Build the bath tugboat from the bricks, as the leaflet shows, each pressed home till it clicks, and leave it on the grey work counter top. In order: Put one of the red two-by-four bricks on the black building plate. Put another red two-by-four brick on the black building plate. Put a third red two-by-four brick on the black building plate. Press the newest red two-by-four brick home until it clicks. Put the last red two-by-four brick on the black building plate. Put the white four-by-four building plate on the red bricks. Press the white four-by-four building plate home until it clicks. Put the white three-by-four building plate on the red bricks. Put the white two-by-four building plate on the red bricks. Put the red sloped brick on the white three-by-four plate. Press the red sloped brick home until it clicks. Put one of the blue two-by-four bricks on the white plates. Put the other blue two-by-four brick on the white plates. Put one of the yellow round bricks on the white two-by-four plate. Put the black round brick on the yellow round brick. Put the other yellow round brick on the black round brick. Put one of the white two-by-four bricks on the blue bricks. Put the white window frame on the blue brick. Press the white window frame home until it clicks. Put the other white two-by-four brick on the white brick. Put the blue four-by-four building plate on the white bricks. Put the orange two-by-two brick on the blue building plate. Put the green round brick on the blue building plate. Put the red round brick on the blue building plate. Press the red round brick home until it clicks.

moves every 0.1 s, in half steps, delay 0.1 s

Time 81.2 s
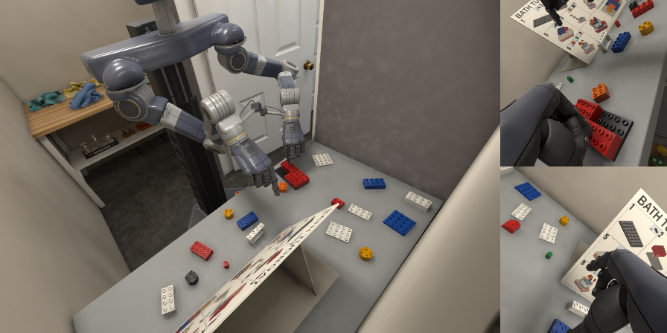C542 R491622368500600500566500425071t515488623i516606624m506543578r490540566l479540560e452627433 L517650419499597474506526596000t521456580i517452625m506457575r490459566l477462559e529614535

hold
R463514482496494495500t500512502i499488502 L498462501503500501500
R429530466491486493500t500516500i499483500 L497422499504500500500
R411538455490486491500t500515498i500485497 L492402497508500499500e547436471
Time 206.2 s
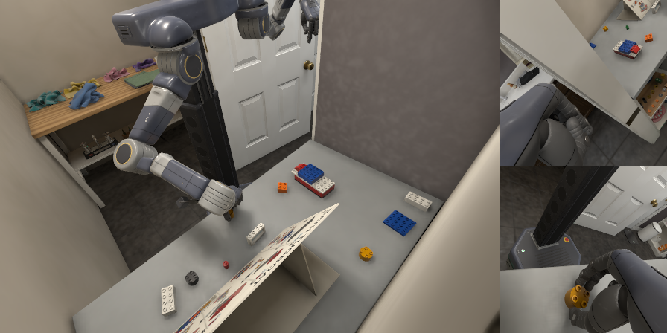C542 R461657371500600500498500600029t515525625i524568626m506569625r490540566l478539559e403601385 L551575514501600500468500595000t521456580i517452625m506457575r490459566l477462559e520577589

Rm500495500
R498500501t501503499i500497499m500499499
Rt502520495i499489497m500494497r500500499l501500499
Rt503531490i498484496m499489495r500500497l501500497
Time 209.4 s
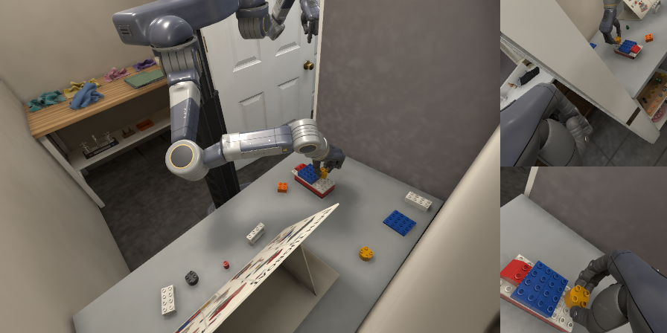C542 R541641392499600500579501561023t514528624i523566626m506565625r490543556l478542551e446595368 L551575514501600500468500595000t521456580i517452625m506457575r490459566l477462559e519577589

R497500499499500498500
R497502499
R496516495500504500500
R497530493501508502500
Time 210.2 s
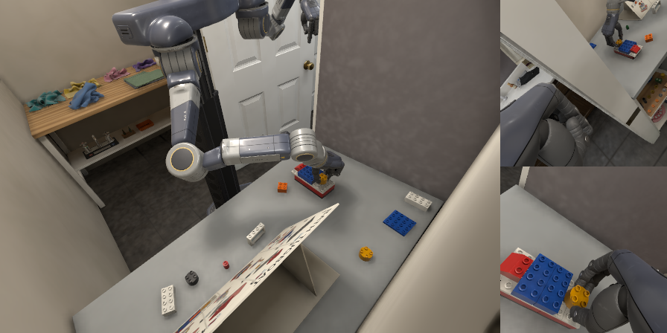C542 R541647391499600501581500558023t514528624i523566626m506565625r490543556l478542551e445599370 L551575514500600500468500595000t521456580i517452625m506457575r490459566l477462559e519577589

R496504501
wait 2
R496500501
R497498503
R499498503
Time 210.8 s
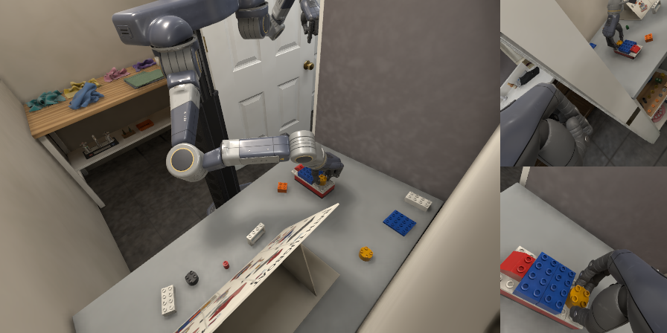C542 R541648391500600501581500558023t514528624i523566626m506565625r490543556l478542551e444600371 L551575514501600500468500595000t521456580i517452625m506457575r490459566l477462559e519577589

R499500503
R498504501
R498510501
R498516501
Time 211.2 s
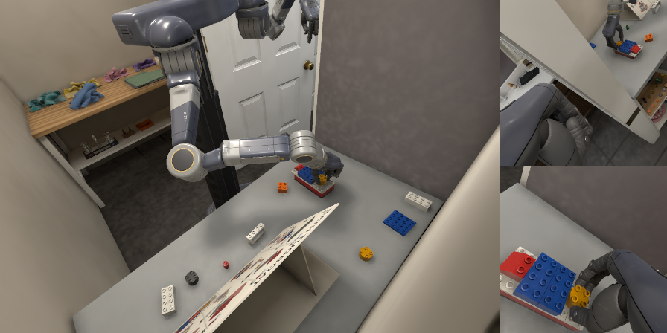C542 R541648391500600501581500558023t514528624i523566626m506565625r490543556l478542551e445600371 L551575514500600500468500595000t521456580i517452625m506457575r490459566l477462559e519577589

R498522501
R498524501
R497528499i498478492m499483492
R497530499
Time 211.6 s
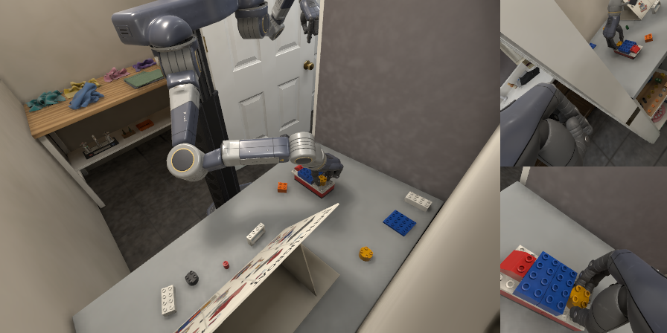C542 R541649392500600501581499558023t514527624i523566625m506564624r490543556l478542551e445600371 L550575514501600500468500595000t521456580i517452625m506457575r490459566l477462559e520577589

hold
hold
hold
R496514501e501498497
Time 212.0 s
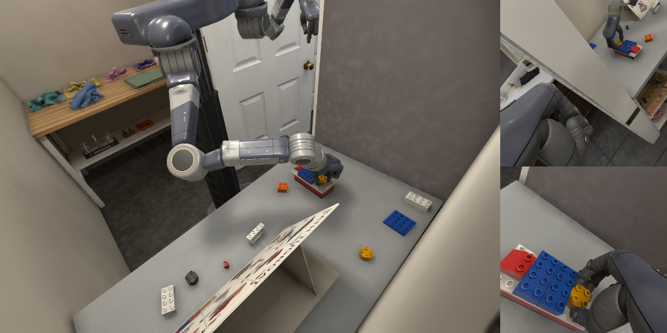C542 R541650391501600501582499558022t515527624i526565625m506563624r490543556l478542551e445601371 L550575514501600500468501595000t521456580i517452625m506457575r490459566l477462559e520577589

R496502501t504531488i496485495m500488495
R496502501t501511498i498495499m500495499
R496502501t500499500i500501500m500501500
Rt500498500i501502500m500502500
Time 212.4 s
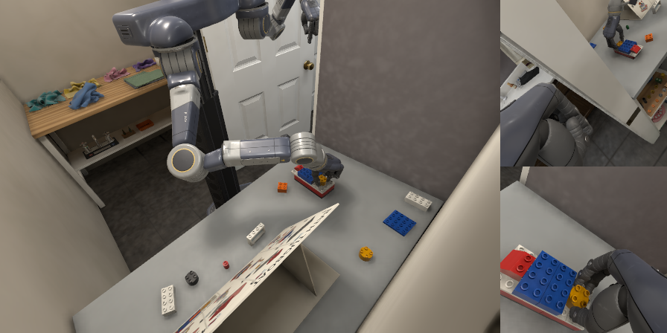C542 R541649391499600501581500558024t515526624i526566626m506564624r490543556l478542551e445600371 L551575514500600500468500595000t521456580i517452625m506457575r490459566l477462559e520577589

Rt500497500i501503500m500503500
Rt500497500i500503500m500504500
Rt500494500i499507500m500509501r500498504l500499504
Rt500496500i499508500m500507501r500499504l500499503
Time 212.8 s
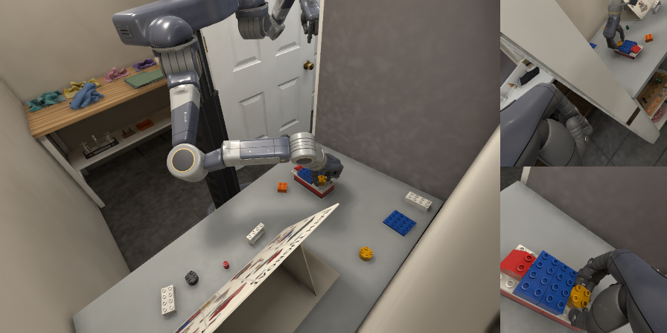C542 R541650392499600501581500558031t514523624i526568625m506568624r490543556l478542551e445600371 L551575514501600500468500595000t521456580i517452625m506457575r490459566l477462559e520577589

Ri498508500m500504501r500498507l501498505
Ri497505500r500500504l500499502
R498498501i498501500r500500503l500500502
R498486501i500498500m501501500r500500502l500500502
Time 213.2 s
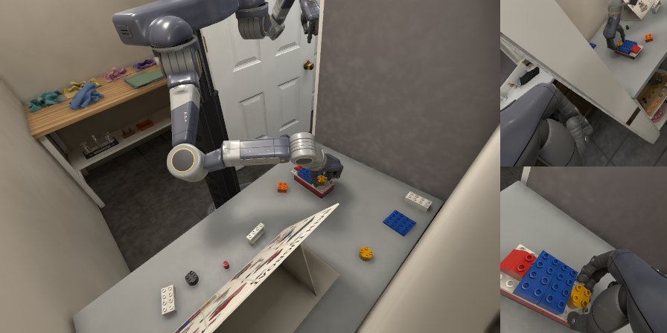C542 R541650392499600501581500558041t514519624i523577625m506573625r490541563l478540556e445600371 L551575514501600500468500595000t521456580i517452625m506457575r490459566l477462559e520577589

R497474499i501497500r500500502
R498478501t501501500r500500502l501500502
R498492501
Rr500499501l501500501
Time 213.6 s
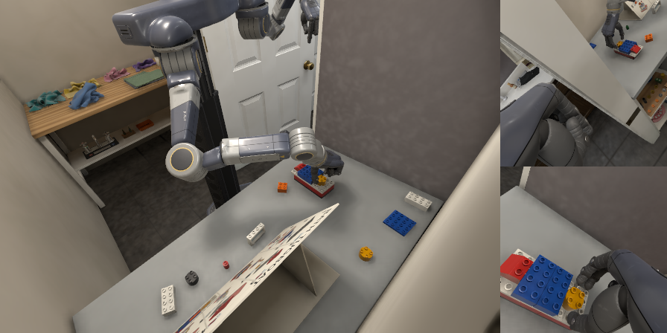C542 R541646392499600501581500558040t515519624i524574625m507574625r490541565l478540558e445599370 L551575514500600500468500595000t521456580i517452625m506457575r490459566l477462559e520577589

hold
Rr500499501l500499501
hold
hold
R496500500
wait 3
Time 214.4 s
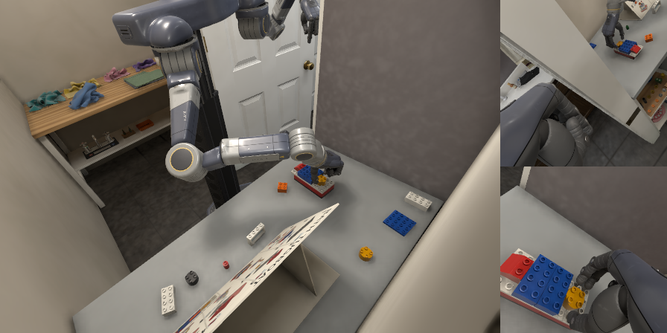C542 R540646391499600501581500558039t515520624i524574625m507574625r490540566l478539559e445599370 L551575514501600500468500595000t521456580i517452625m506457575r490459566l477462559e520577589

R483484490500502500500
R463470476500504500500
R442470461500508500500e444492494
R426478448500508500500t500497500i500503500m499503500e429494500
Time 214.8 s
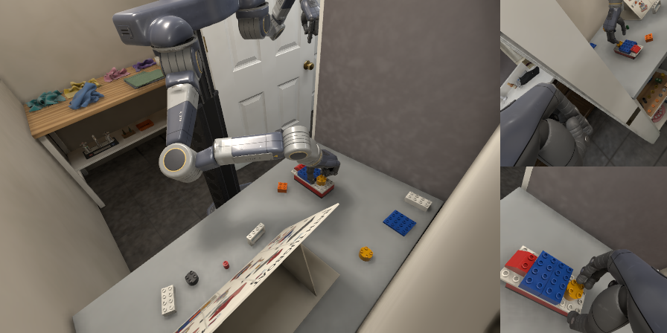C542 R535642388499600501583500556039t515520624i524574625m507574625r490540566l478539559e441598369 L551575514500600500468500595000t521456580i517452625m506457575r490459566l477462559e520577589

R417486442500508500500e424498508
R415492441500506500500e424498515
R414494439501506502500e430498519
R416496439501506502500e435498521
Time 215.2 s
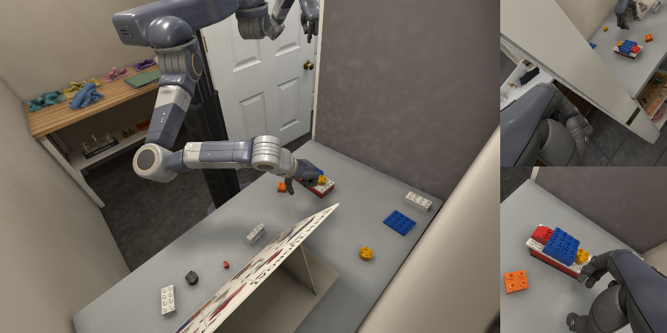C542 R517639375500600501586500551045t515517624i524577625m506577625r490540566l478539559e423598371 L550575514501600500468500595000t521456580i517452625m506457575r490459566l477462559e520577589

R416498440500506500500e440496522
R416500439e444494522
R414502439501504502500e453494523
R415502441501506502500e457492521
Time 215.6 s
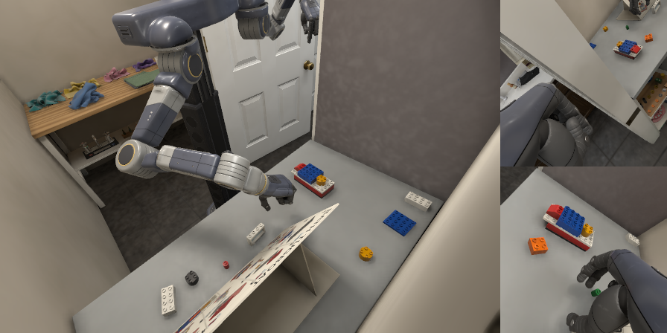C542 R498639362500600501588499548045t515517624i524577625m506577625r490540566l478539559e410597377 L551575514500600500468500595000t521456580i517452625m506457575r490459566l477462559e520577589

R416504440500506500500e462492519
R416506440498504501500e468490517
R415506441499504503500e473488513
R415506441501506502500e478488509
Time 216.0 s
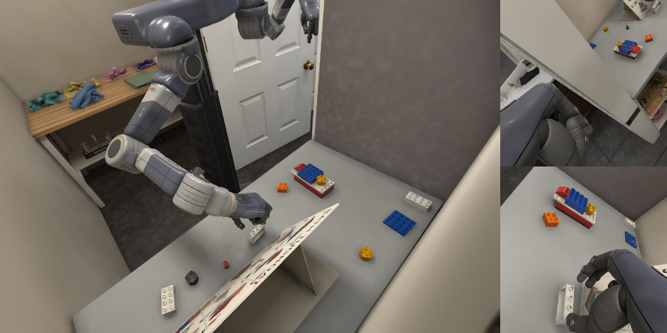C542 R479640348500600501590500544045t515517624i524577625m506577625r490540566l478539559e401595382 L550575514501600500468500595000t521456580i517452625m506457575r490459566l477462559e520577589

R416508440500506500500e481488505
R416510440498506501500e486486501
R416510440500506500500e490486497
R417514442500506500500e495484493
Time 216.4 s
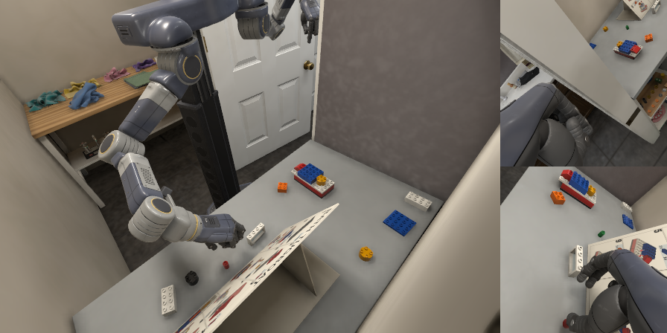C542 R458643333500600501592499540045t515517624i524577625m506577625r490540566l478539559e396592383 L550575514501600500468500595000t521456580i517452625m506457575r490459566l477462559e520577589

R417518442498506501500e500484489
R420522443498508501500e507484484
R435528455500508500500
R453530467499506503500
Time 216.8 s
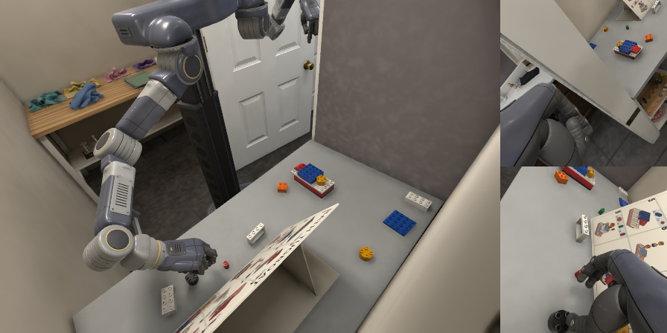C542 R443647322501600501594499535045t515517624i524577625m506577625r490540566l478539559e396589381 L550575514501600500468500595000t521456580i517452625m506457575r490459566l477462559e520577589

R474520484499504503500
R492506497
hold
hold
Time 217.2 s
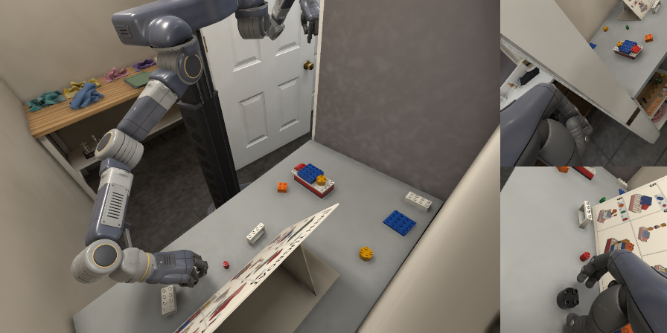C542 R438651319500600501595500533045t515517624i524577625m506577625r490540566l478539559e399589379 L550575514501600500468500595000t521456580i517452625m506457575r490459566l477462559e520577589

hold
hold
R499498503
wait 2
R501512508499500498500
R503526512
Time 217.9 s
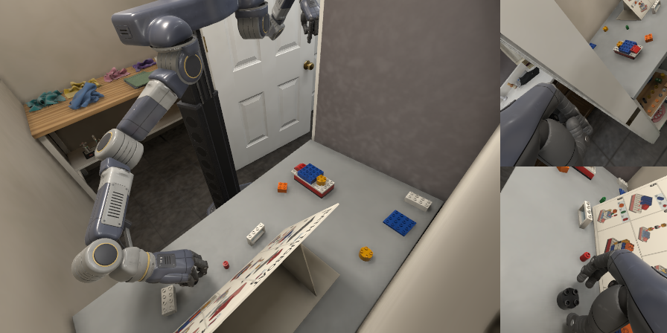C542 R438651319500600501595500533045t515517624i524577625m506577625r490540566l478539559e398589379 L550575514501600500468500595000t521456580i517452625m506457575r490459566l477462559e520577589

R501528508
R499522503498500501500
R498512501
hold
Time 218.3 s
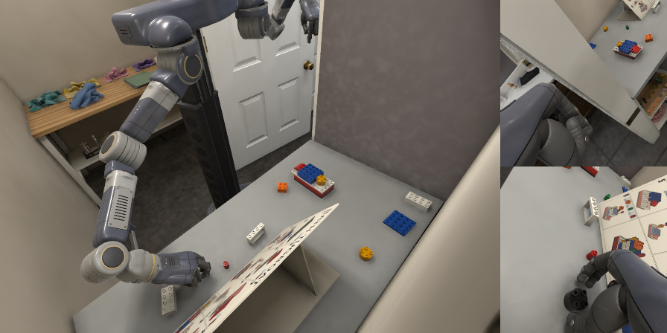C542 R439657320500600500595500533045t515517624i524577625m506577625r490540566l478539559e399592380 L550575514501600500468500595000t521456580i517452625m506457575r490459566l477462559e520577589

hold
Rt500505500i500496500m500496500
Rt500506500i500495500m500495500
Ri500495500
Rt500504500i500495500m500495500
